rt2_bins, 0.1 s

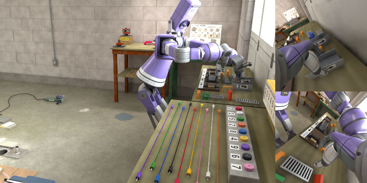R 420 -223 1032, 0 0 -100, -6 100 0, 68, tips 15 5 125, 24 88 125, 6 88 125, -10 40 66. L 596 -27 942, 20 -1 -98, -5 -100 0, 62, tips 15 -8 124, 24 -84 125, 6 -85 125, -10 -40 66. Base. Camera 398 -2095 1499, -27 91 -31, 96 29 0

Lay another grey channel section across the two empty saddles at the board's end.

0 128 128 128 128 128 128 75 128 128 128 128 128 128 128 128 128 128 128 128 128 128 128 128 128 128 111 128 126 128 128 130 128 128 129 128 128 128 128 128 128 128
